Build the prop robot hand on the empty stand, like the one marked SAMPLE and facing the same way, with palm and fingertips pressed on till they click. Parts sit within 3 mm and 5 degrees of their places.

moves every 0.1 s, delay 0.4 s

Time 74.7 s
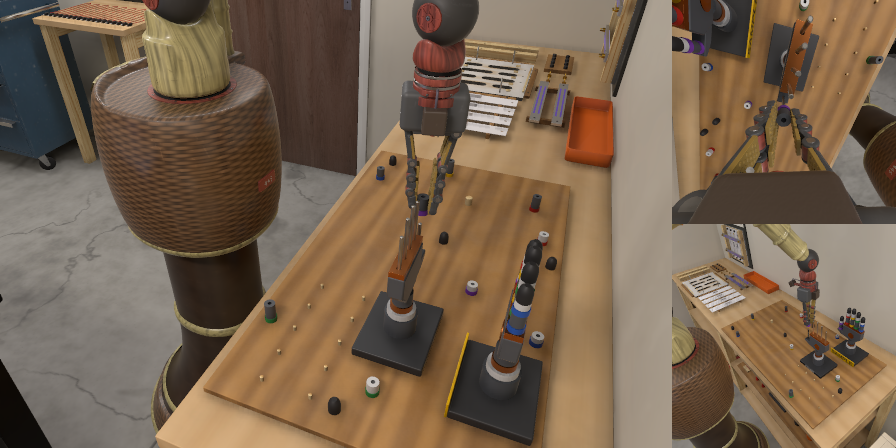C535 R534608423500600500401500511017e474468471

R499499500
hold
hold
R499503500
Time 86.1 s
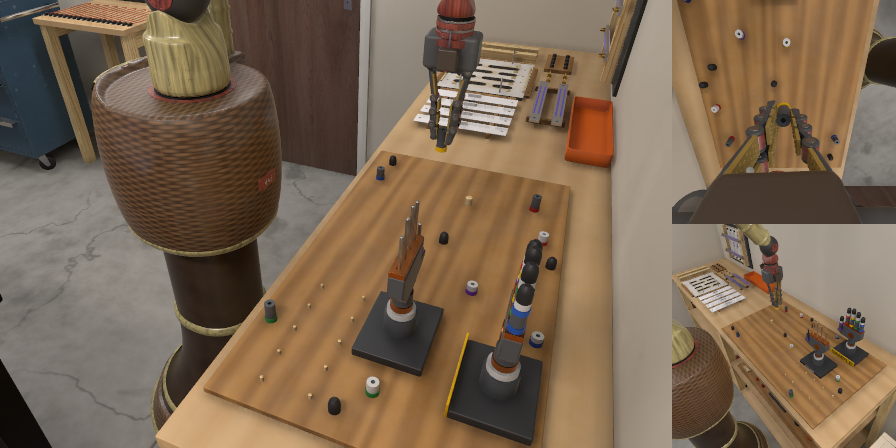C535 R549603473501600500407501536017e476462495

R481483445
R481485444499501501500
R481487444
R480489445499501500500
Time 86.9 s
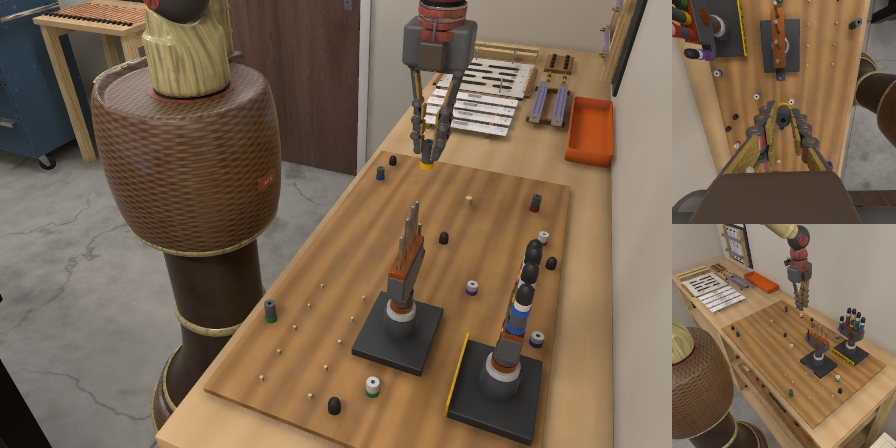C535 R535588429501600500407501538017e466459480

R496499492
hold
R500498502
hold
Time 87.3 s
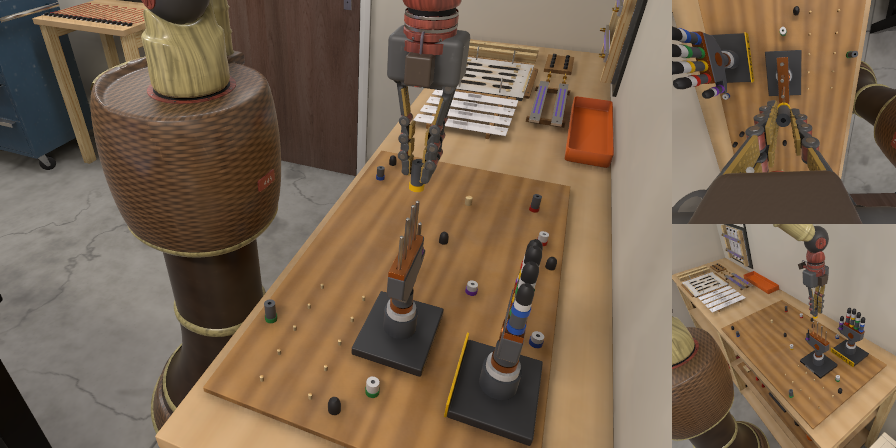C535 R529587411502600500408501538017e465461472

hold
hold
hold
hold
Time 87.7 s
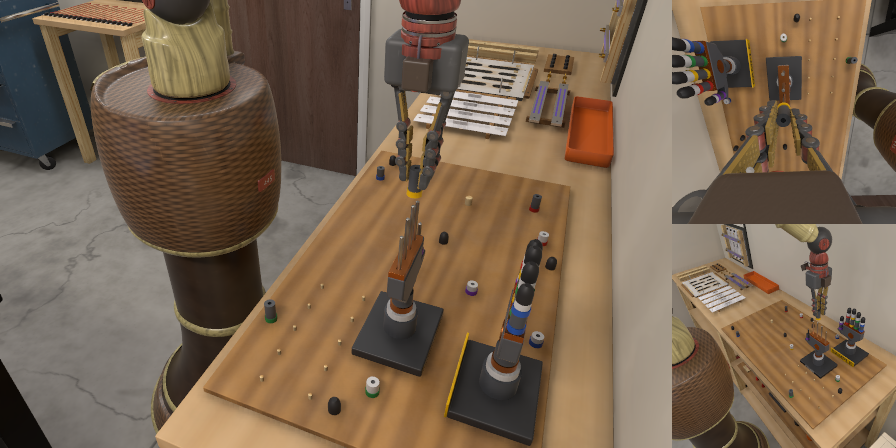C535 R528587408501600499408501538017e465461471

hold
R499504502
R499509503
R499511503
R500507501
R499505501
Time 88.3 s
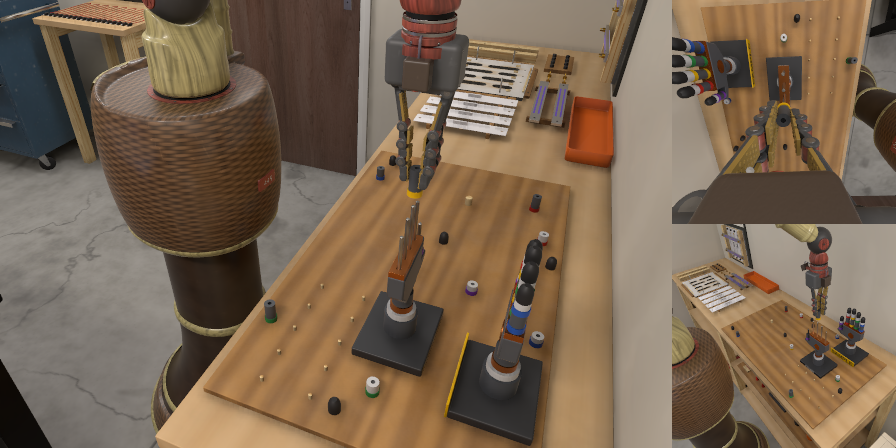C535 R529587408501600499408502538017e465461471

R499504501
R498505501
R499505501
hold
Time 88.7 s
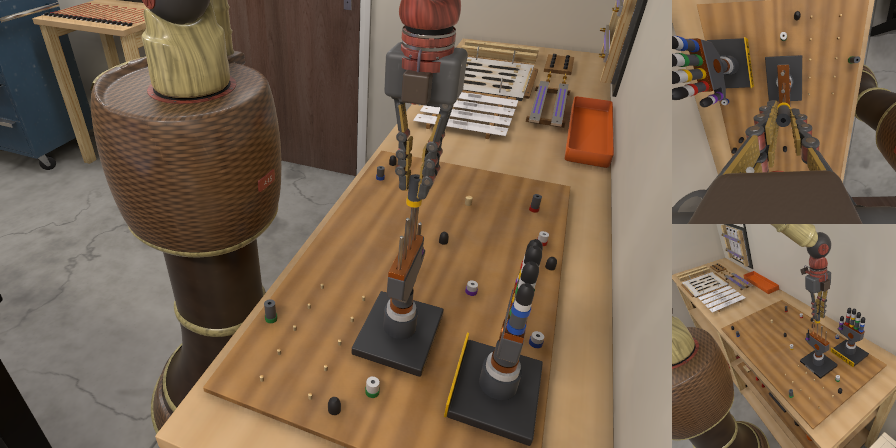C535 R529591409501600499408501538017e466463470

hold
hold
hold
hold
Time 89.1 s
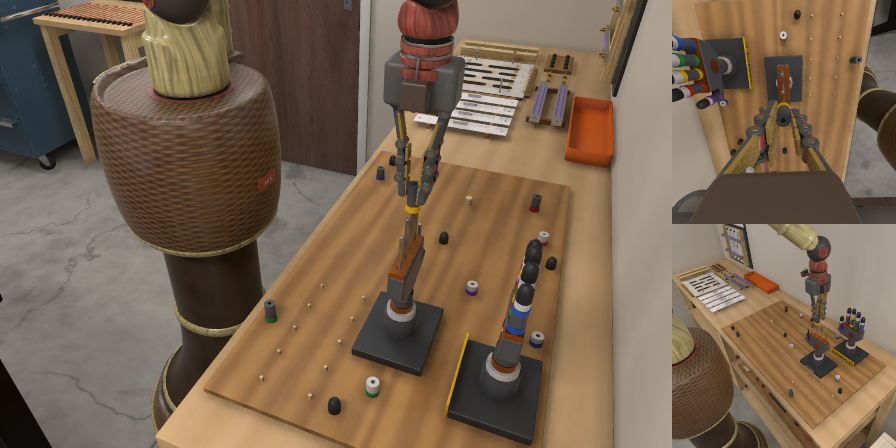C535 R529594409501600499408501538017e467464469

R499507501
R499516501
R499525501
R500528501
R499528501
R499524501
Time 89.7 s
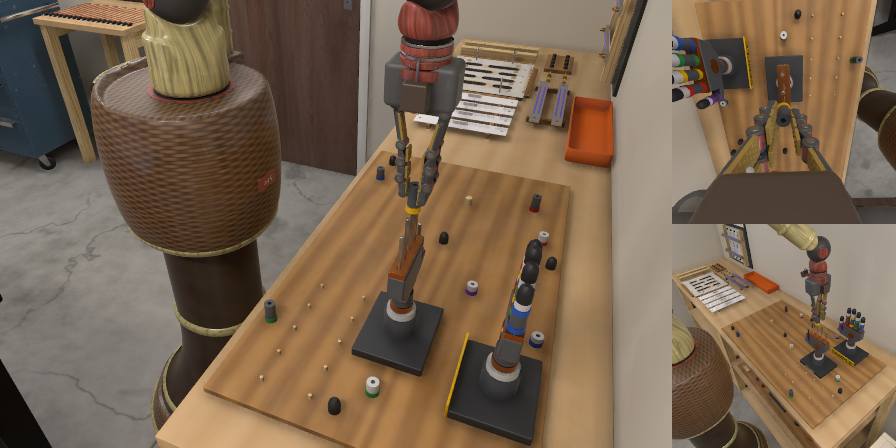C535 R529595409501600499408502538017e467464469

R499516501
R499510501500500499512
R499504501
R499500501
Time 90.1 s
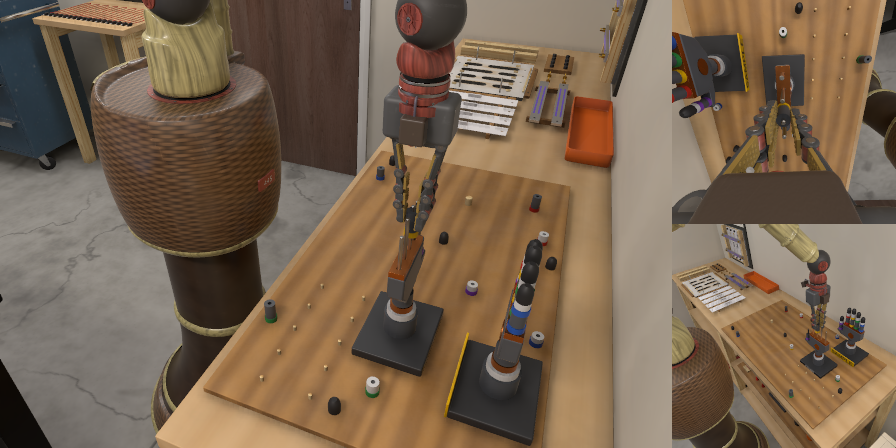C535 R529607409501600499408501538017e471469465

hold
hold
hold
hold
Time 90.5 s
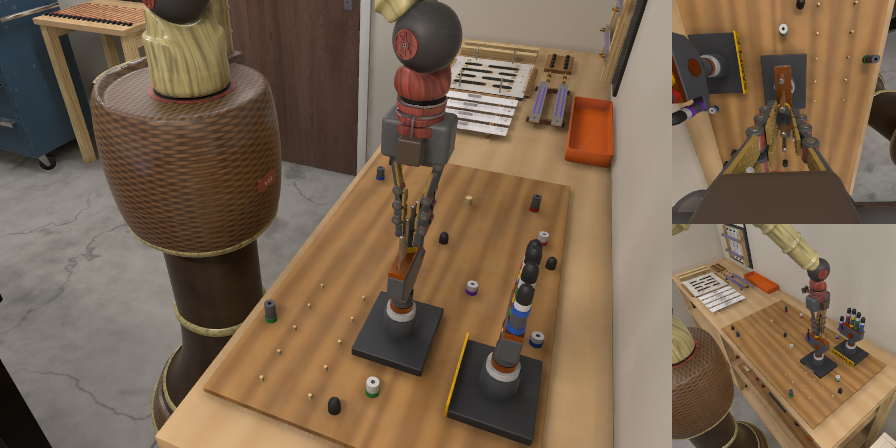C535 R529612408502600500408502538017e473472463

hold
hold
hold
R499488501
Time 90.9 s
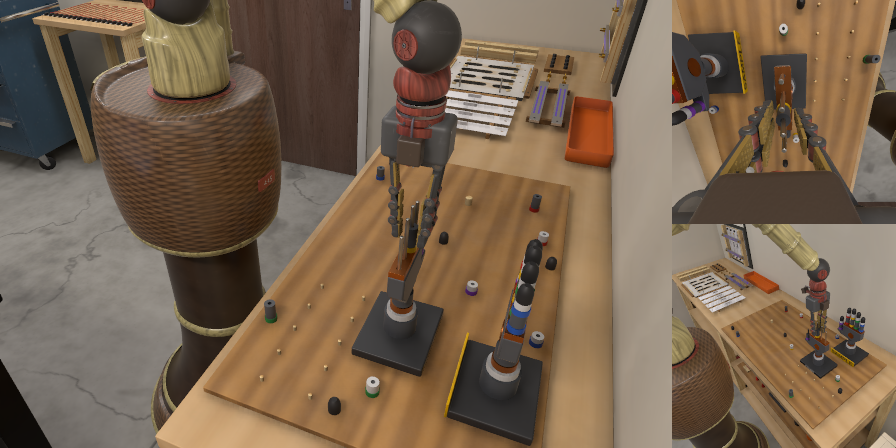C535 R529612408502600500408502538029e473472463

R499476501
R499461501
R496456502500500501505
R486458503500501500500
R472470505
R458491506501502500500
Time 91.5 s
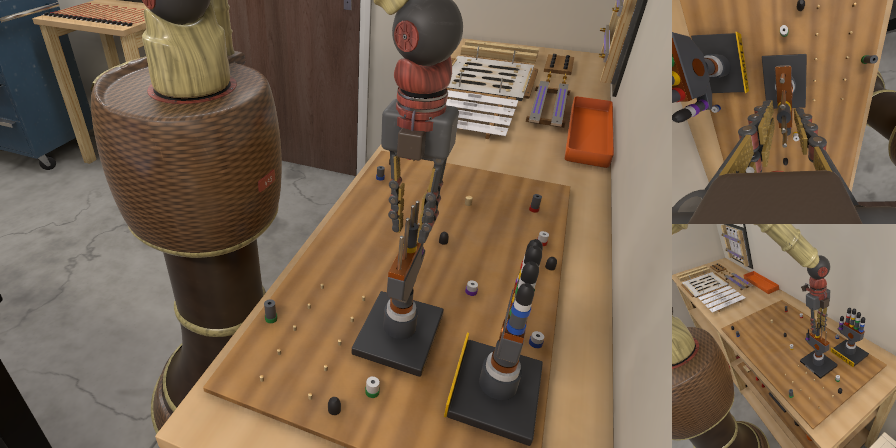C535 R529608408502600499408502538029e471470465

R452509505500503501500
R452525505500504501500
R457531504500504501500
R460536505501504501500
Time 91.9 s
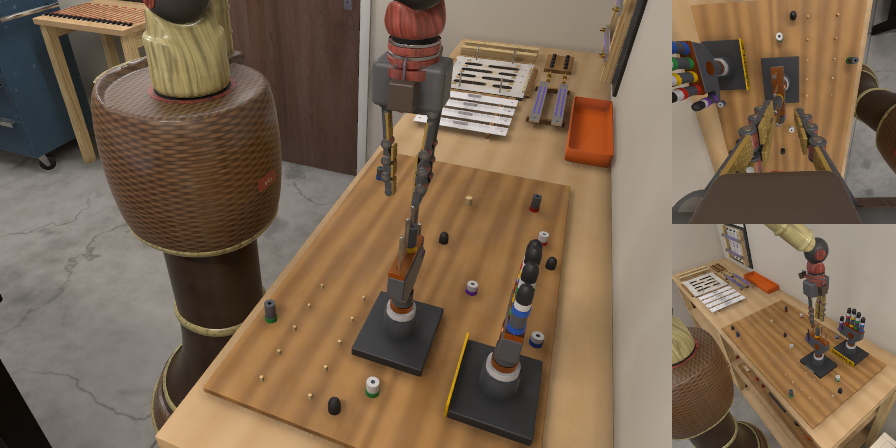C535 R523593409502600499408502539030e463461471

R463538504500504501500
R464540504500504501500
R465541505500504501500
R466542505500503501500
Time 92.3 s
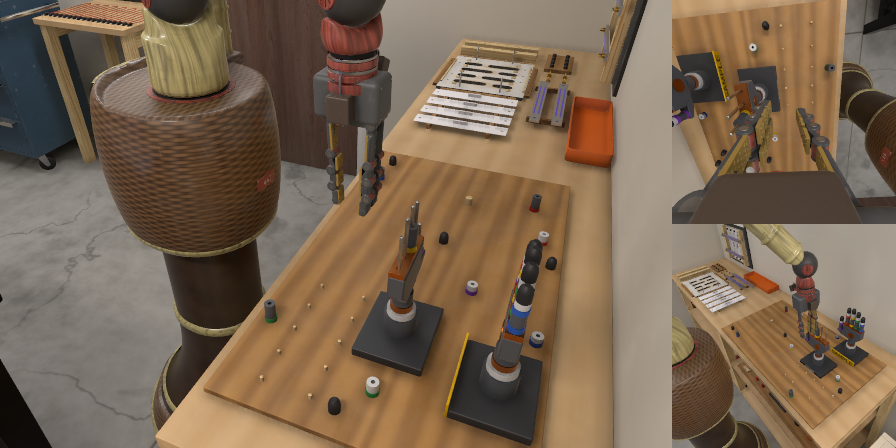C535 R505601411502600499410502543034e456460471

R468542505499503500500
R469543505
R471543506500501500500
R475539505
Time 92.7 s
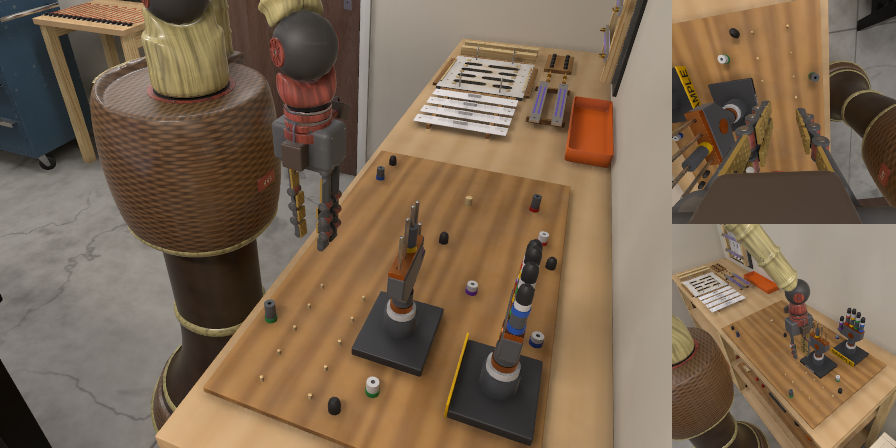C535 R490618412501600500413500549034e455466464

R479533504
R486523503
R492515503
R497506502
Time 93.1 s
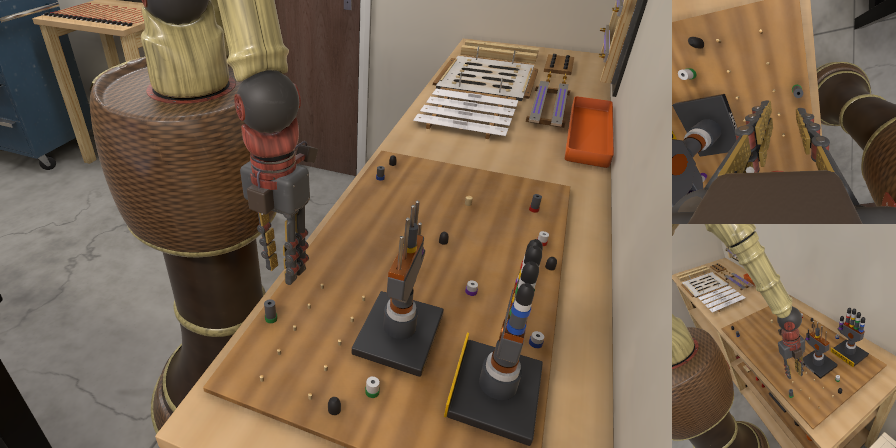C535 R477636413501600501414501551034e454474455

R499501502
R500498501499501500500
hold
hold
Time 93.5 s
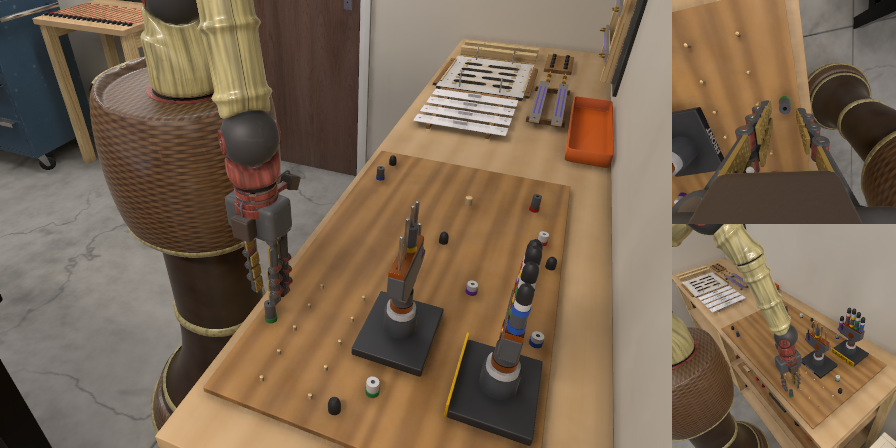C535 R471647413501600501414500551034e454482448

R500506501
R500513501
R500519501
R500518501
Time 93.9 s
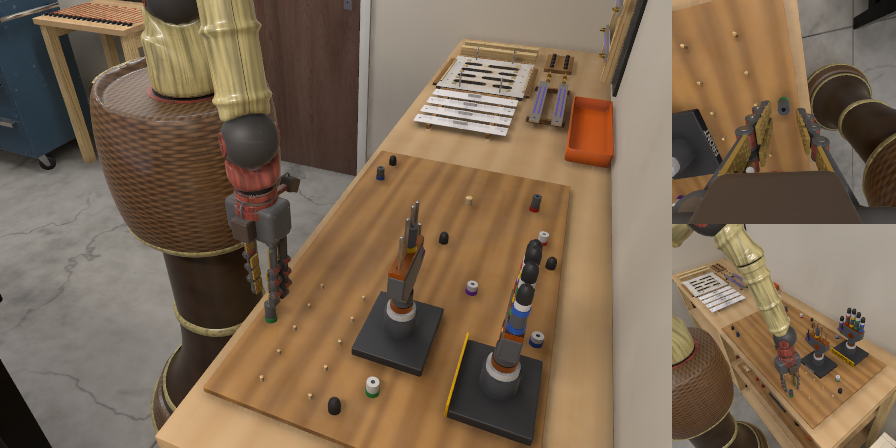C535 R471648414501600500414501552034e454482448

R499514502
R499508502
R499503501
hold
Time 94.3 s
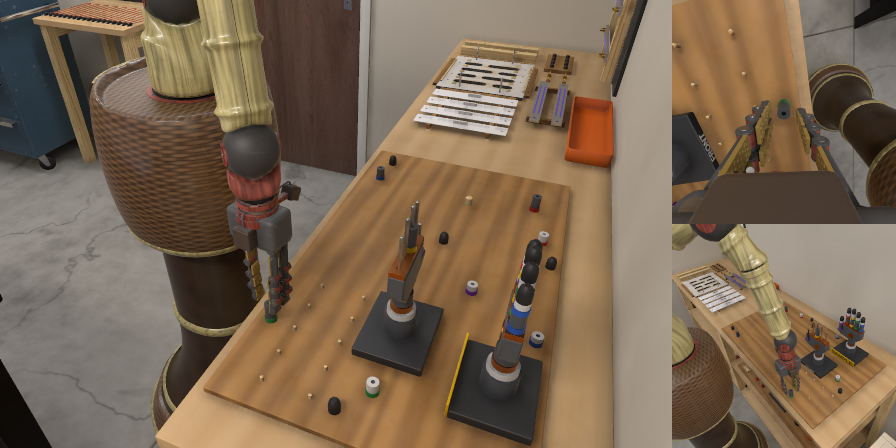C535 R471653413501600500415501552034e455486445

R500498501
R500498501500500500480
hold
hold
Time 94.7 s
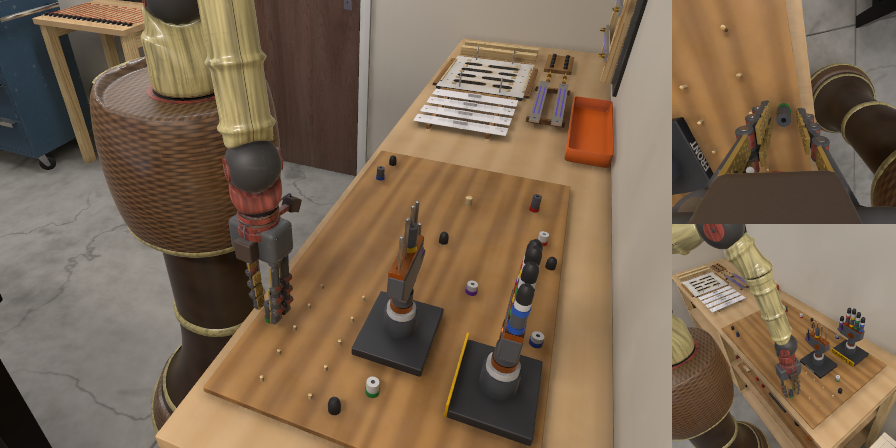C535 R471658414501600500414500552034e456490443

hold
hold
hold
hold
hold
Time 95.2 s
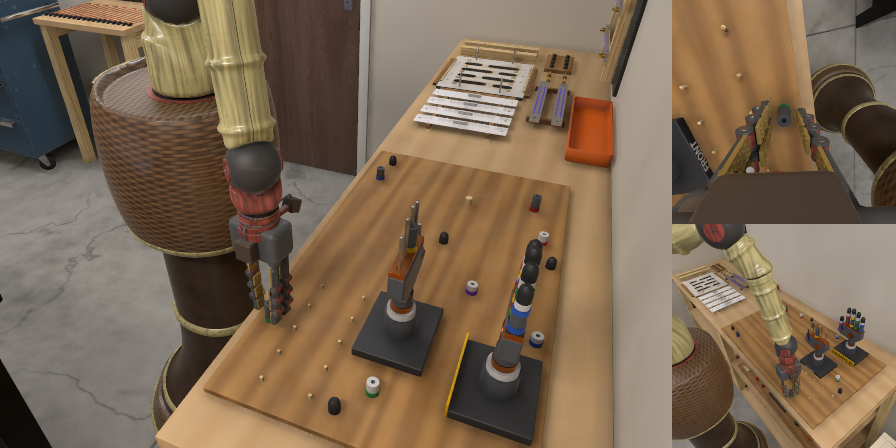C535 R471658414501600500414500552034e456490443

hold
hold
R501488501
R504476500
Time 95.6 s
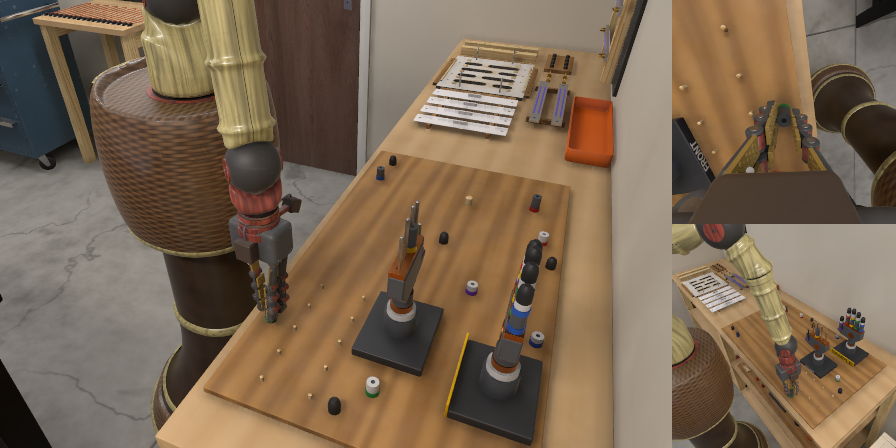C535 R471658414501600500414500552018e456490443

R511464498
R516458499
R522452496
R525451496
R526451495
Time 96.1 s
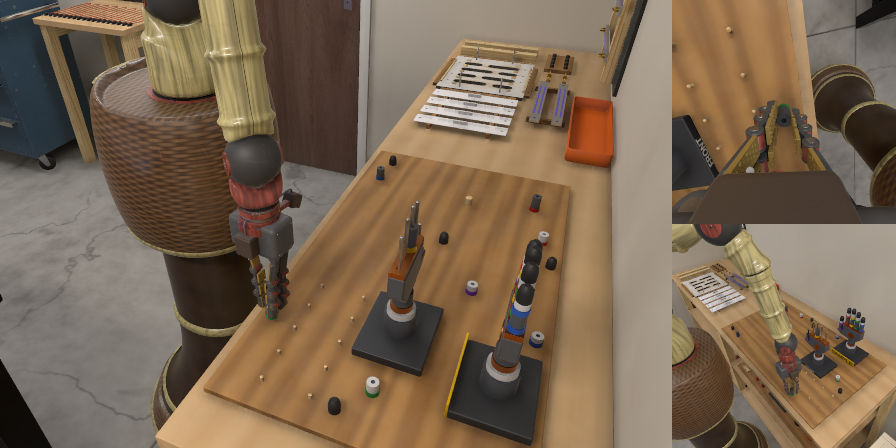C535 R472654413501600500415501552017e456487445

R527451495
R528451494
R529452494
R529453494
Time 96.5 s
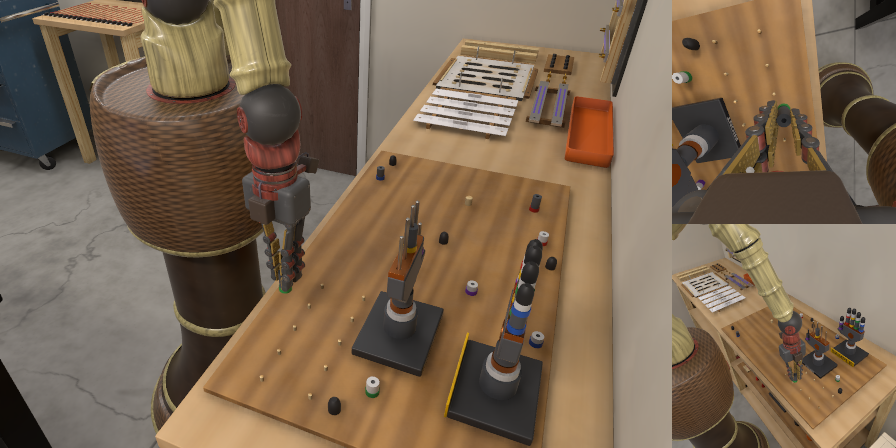C535 R480636412501600499415501552017e455475455

R530454494
R532455494
R534457494
R538461493
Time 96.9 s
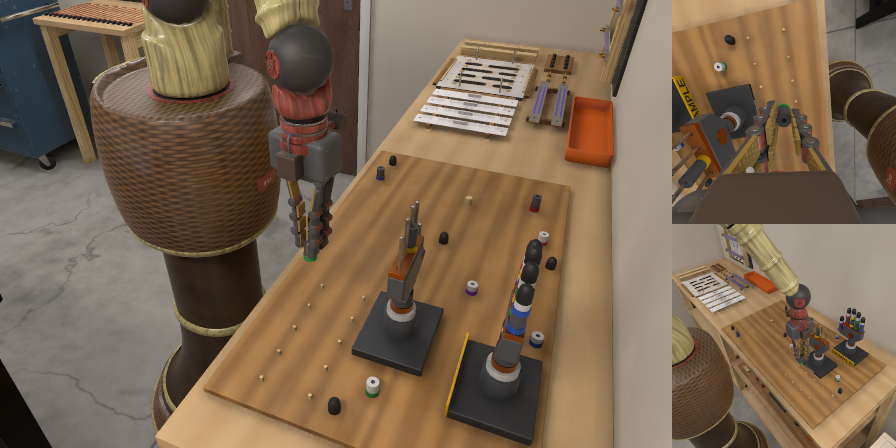C535 R492616409500600500414501552017e455466464

R541466492
R541478492
R537489492500500500500
R527498495
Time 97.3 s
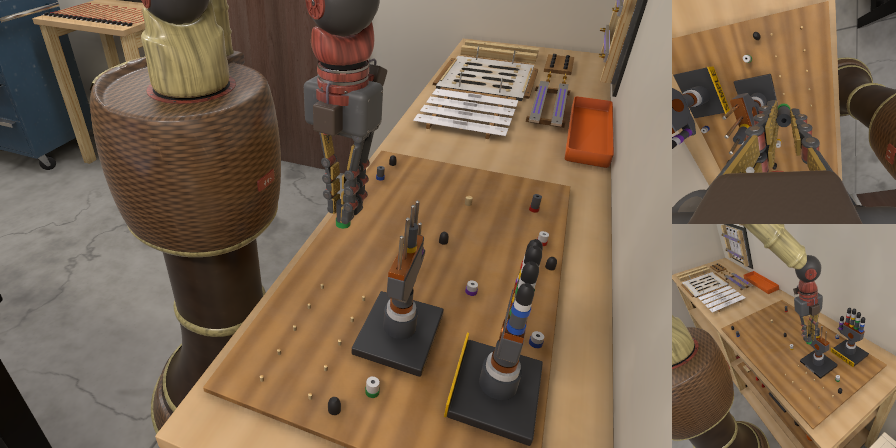C535 R505598407500600500414500552017e456461469

R517500497
R507499500
hold
hold
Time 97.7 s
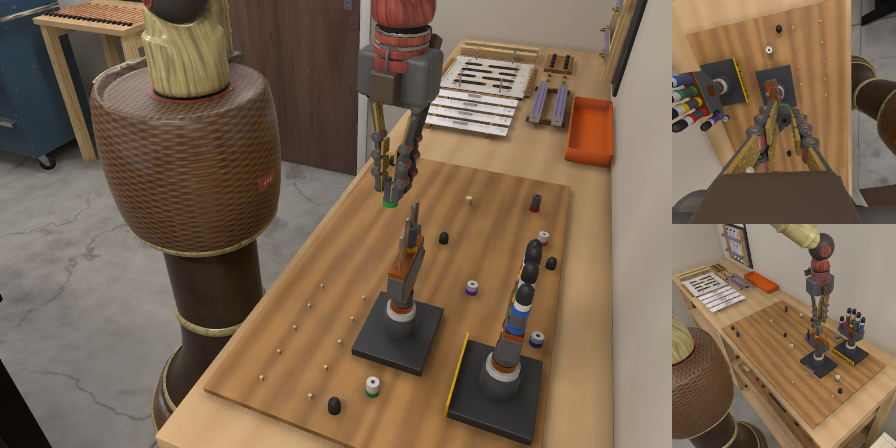C535 R522589403500600500414500552017e463462468

hold
R500504500
R500509500
R499511501
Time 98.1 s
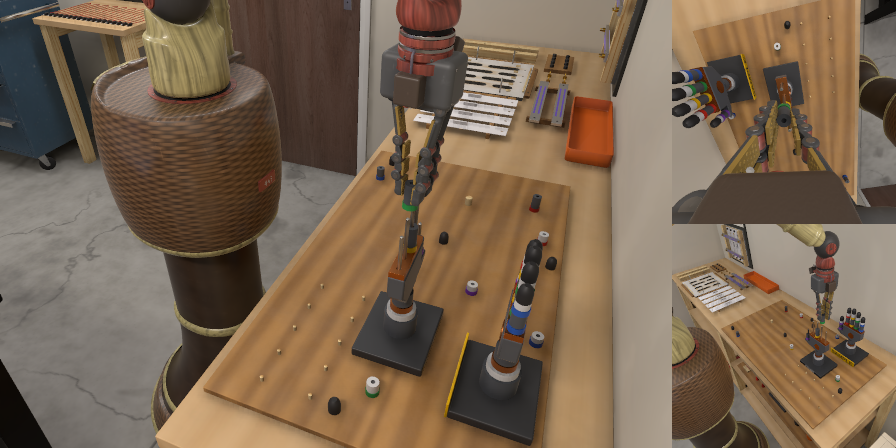C535 R526589402500600500414500552017e466464467

R499508501
R498505502
R498504502
R499504502
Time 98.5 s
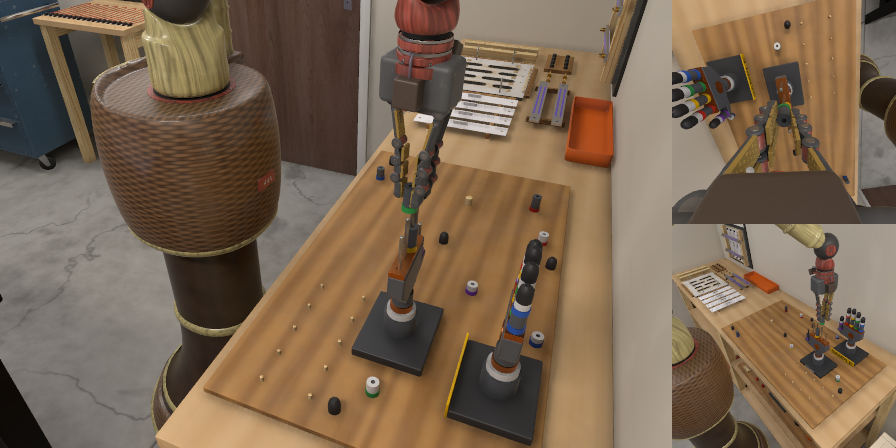C535 R526591402500600500414500552017e466465466

R500505501
hold
R499500501
hold
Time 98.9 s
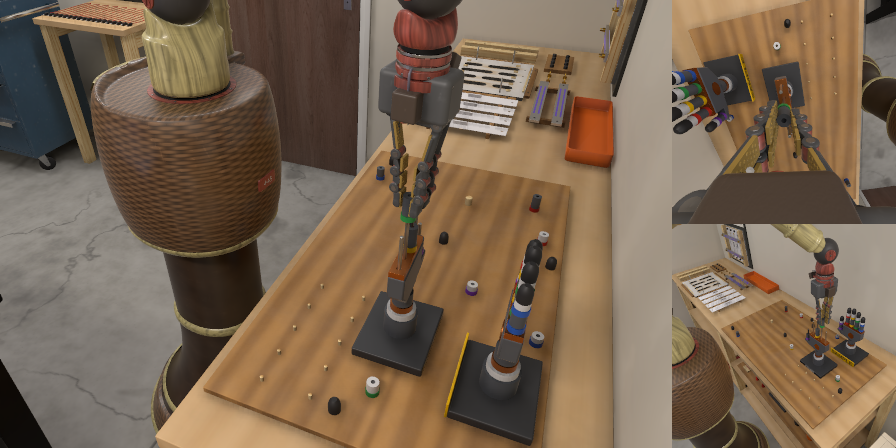C535 R526595402500600500414500552017e467466465

hold
hold
R500506501
R500514501
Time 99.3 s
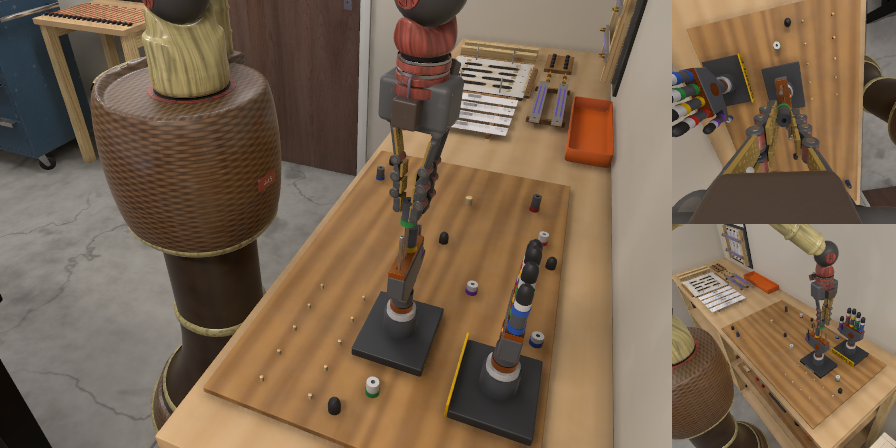C535 R526596402500600500414500552017e468467464

R499523501
R499526501
R499526502
R500521502
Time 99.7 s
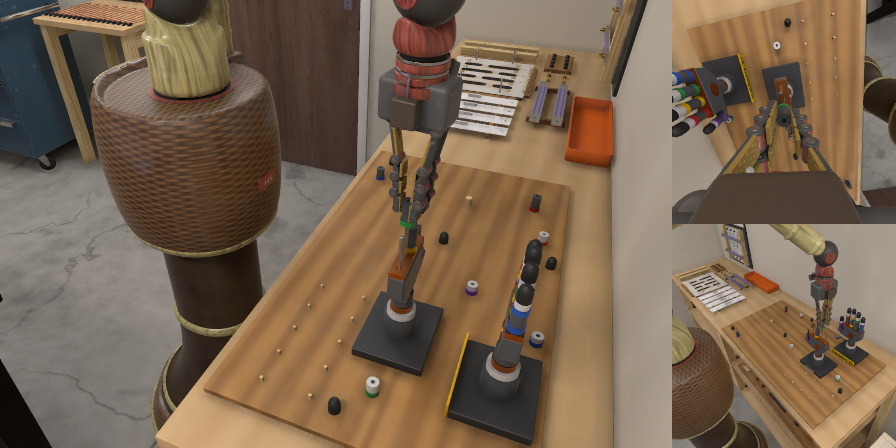C535 R526597402500600500414500552017e468467464

R499515502
R499509501500500500512
hold
hold
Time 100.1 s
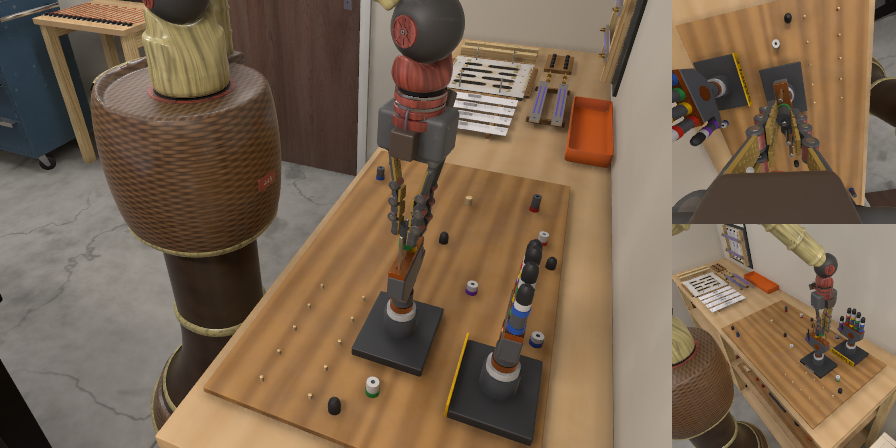C535 R526608402500600500414500552017e471472461

hold
hold
hold
hold
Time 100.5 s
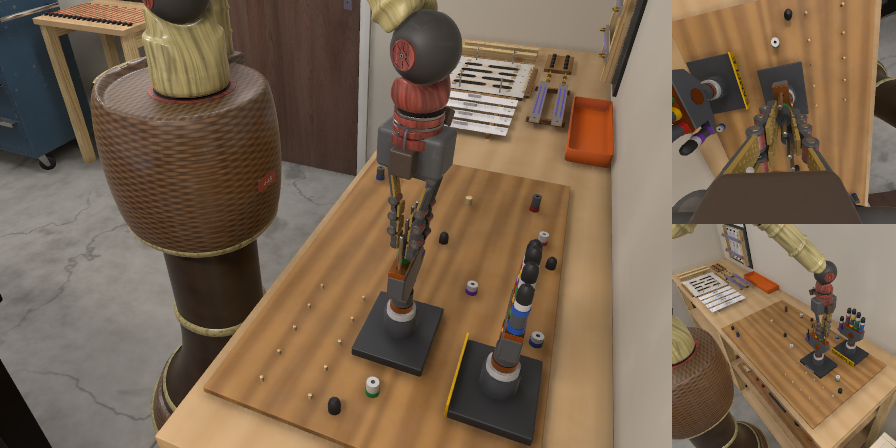C535 R526613402500600501414499552017e473474459

hold
R499488501
R499475501
R500460502
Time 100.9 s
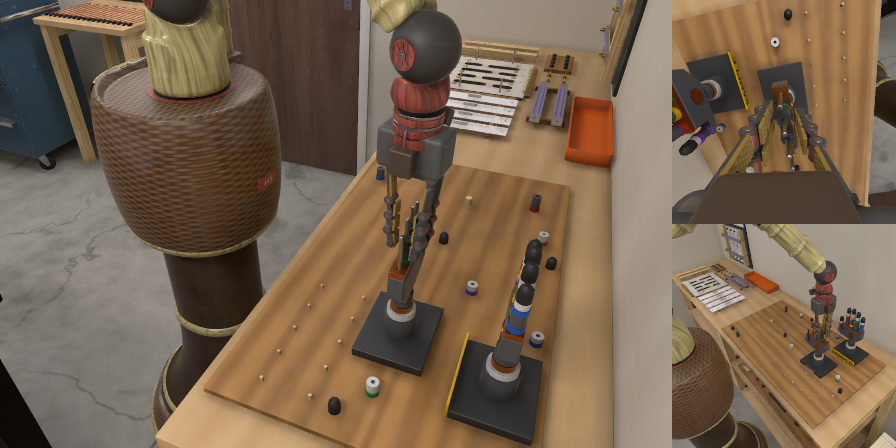C535 R526613402500600501414500552029e473474459

R502453505500501500505
R512457515
R524469527500500500500
R533487538
R537499541
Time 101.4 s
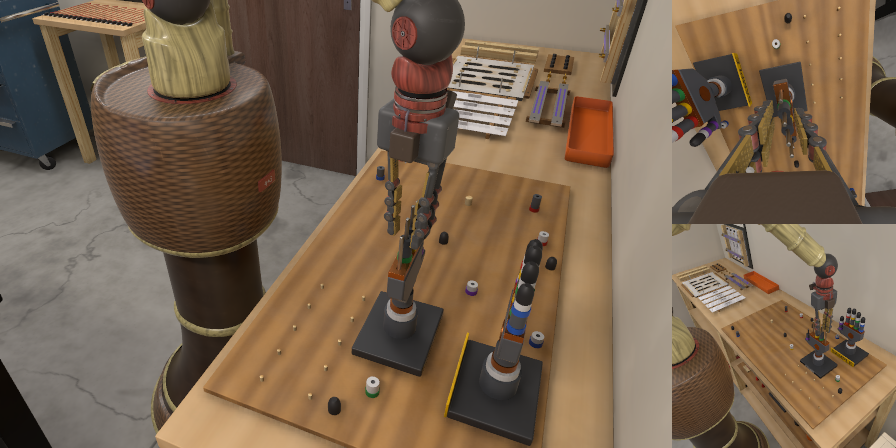C535 R526605402500600500414500552029e470470462

R537508542
R536511541
R535514541
R534515540
